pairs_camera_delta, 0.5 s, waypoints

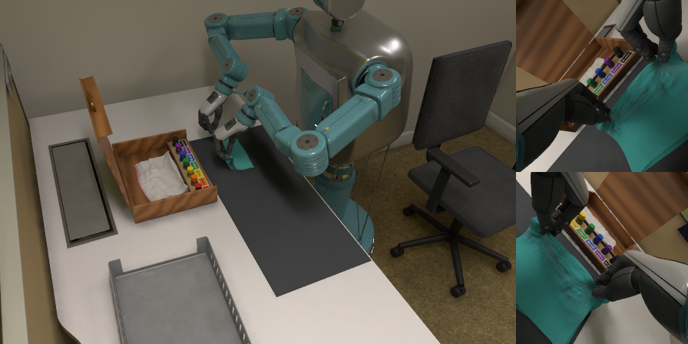R -161 -150 1535, -3 74 68, -83 35 -43, 0, tips 15 40 125, 21 53 126, 3 50 126. L -100 -59 1436, -1 77 64, 96 -17 22, 0, tips 15 -44 125, 22 -54 127, 2 -50 125. Base. Camera 955, 5 -76 -65

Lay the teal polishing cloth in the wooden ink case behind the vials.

R: position x=+3 y=-35 z=-36 rotation rx=-1.4 ry=-1.1 rz=+1.2 thumb thumb_x=+4 thumb_y=+35 thumb_z=-18 index index_x=-2 index_y=-25 index_z=-12 middle middle_x=+2 middle_y=-13 middle_z=-7 | L: position x=+4 y=-34 z=-35 rotation rx=-0.5 ry=-1.4 rz=+1.7 thumb thumb_x=+4 thumb_y=-35 thumb_z=-18 index index_x=-4 index_y=+27 index_z=-13 middle middle_x=+3 middle_y=+10 middle_z=-6 | base forward=+0 left=+0 turn_left=+0.0
